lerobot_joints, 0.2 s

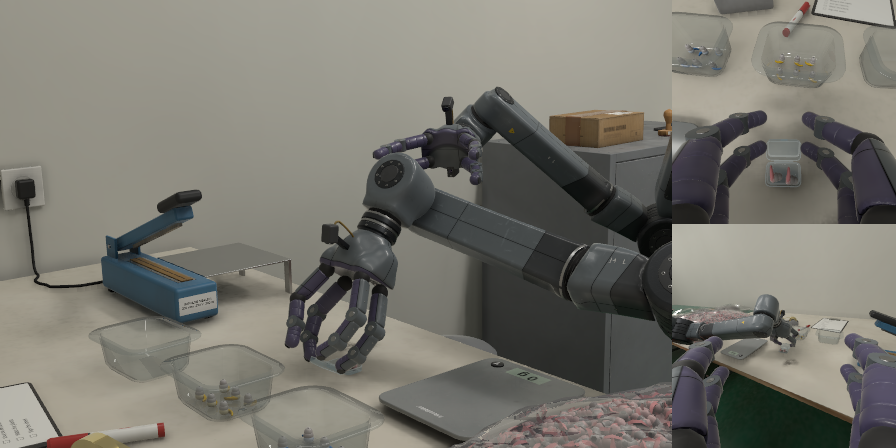R joints 4 12 6 128 86 -80 46, 579 -62 237, 28 95 -12, 96 -29 -2, 151, tips 22 -87 176, 22 87 176, -22 87 176, -22 -87 176. L joints 28 35 -38 101 5 -98 172, 709 354 45, 40 49 -77, 78 -63 0, 43, tips 22 31 176, 22 -31 176, -22 -32 176, -22 33 176. Torso joints 541. Camera 495 1529 469, 15 -97 -20, -99 -15 -3
{"right_j1.pos": 3.7, "right_j2.pos": 11.8, "right_j3.pos": 5.6, "right_j4.pos": 128.0, "right_j5.pos": 86.1, "right_j6.pos": -79.9, "right_j7.pos": 46.2, "right_grip.pos": 100, "right_thumb_x.pos": 22.1, "right_thumb_y.pos": -87.4, "right_thumb_z.pos": 176.0, "right_index_x.pos": 22.1, "right_index_y.pos": 87.2, "right_index_z.pos": 176.1, "right_middle_x.pos": -22.1, "right_middle_y.pos": 87.2, "right_middle_z.pos": 176.1, "right_ring_x.pos": -22.1, "right_ring_y.pos": -87.2, "right_ring_z.pos": 176.1, "left_j1.pos": 28.2, "left_j2.pos": 35.2, "left_j3.pos": -38.4, "left_j4.pos": 101.0, "left_j5.pos": 5.1, "left_j6.pos": -97.9, "left_j7.pos": 172.3, "left_grip.pos": 29, "left_thumb_x.pos": 22.1, "left_thumb_y.pos": 31.2, "left_thumb_z.pos": 175.9, "left_index_x.pos": 22.1, "left_index_y.pos": -31.3, "left_index_z.pos": 176.1, "left_middle_x.pos": -22.1, "left_middle_y.pos": -32.2, "left_middle_z.pos": 176.5, "left_ring_x.pos": -22.1, "left_ring_y.pos": 32.9, "left_ring_z.pos": 176.4, "t1.pos": 540.8}

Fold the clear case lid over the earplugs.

{"right_j1.pos": 3.7, "right_j2.pos": 11.8, "right_j3.pos": 5.6, "right_j4.pos": 128.1, "right_j5.pos": 86.1, "right_j6.pos": -79.9, "right_j7.pos": 46.3, "right_grip.pos": 100, "right_thumb_x.pos": 22.1, "right_thumb_y.pos": -87.4, "right_thumb_z.pos": 176.0, "right_index_x.pos": 22.1, "right_index_y.pos": 87.2, "right_index_z.pos": 176.1, "right_middle_x.pos": -22.1, "right_middle_y.pos": 87.2, "right_middle_z.pos": 176.1, "right_ring_x.pos": -22.1, "right_ring_y.pos": -87.2, "right_ring_z.pos": 176.1, "left_j1.pos": 23.8, "left_j2.pos": 32.4, "left_j3.pos": -38.3, "left_j4.pos": 101.4, "left_j5.pos": -8.6, "left_j6.pos": -96.1, "left_j7.pos": 172.7, "left_grip.pos": 29, "left_thumb_x.pos": 22.1, "left_thumb_y.pos": 31.1, "left_thumb_z.pos": 176.0, "left_index_x.pos": 22.1, "left_index_y.pos": -31.6, "left_index_z.pos": 176.4, "left_middle_x.pos": -22.1, "left_middle_y.pos": -27.2, "left_middle_z.pos": 174.5, "left_ring_x.pos": -22.1, "left_ring_y.pos": 26.9, "left_ring_z.pos": 174.4, "t1.pos": 540.1}
